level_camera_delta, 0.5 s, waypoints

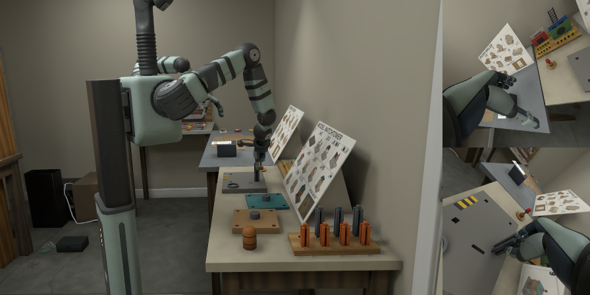R 137 384 1339, -5 100 7, 12 -6 99, 7, tips 13 26 104, 13 56 105, 5 37 59, -8 35 53. L -48 194 1582, 0 100 0, -88 0 -47, 81, tips 13 10 103, 18 -89 104, 3 -89 105, -11 -90 102. Base. Camera 1267, -1 22 98, 100 4 0

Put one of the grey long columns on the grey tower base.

R500500500500500500501t500499500i500501500m500500501r500500500 L501500500500500500500 B500500500
